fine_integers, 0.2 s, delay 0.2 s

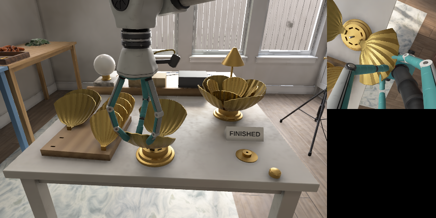R 285 -291 142, -1 2 -100, -96 26 2, 38, tips 0 13 190, 26 18 201, -27 18 201. Base. Camera -160 -340 418, 90 -1 -43, -2 -100 -1
28491,-29077,14157,19063,-24969,-307,3846,0,1314,18978,2612,1807,20084,-2663,1774,20070,0,0,0

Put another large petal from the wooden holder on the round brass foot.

28498,-29099,13007,19081,-24955,-318,2359,0,3037,17958,1449,-59,19588,-1499,-146,19577,-3,-7,0
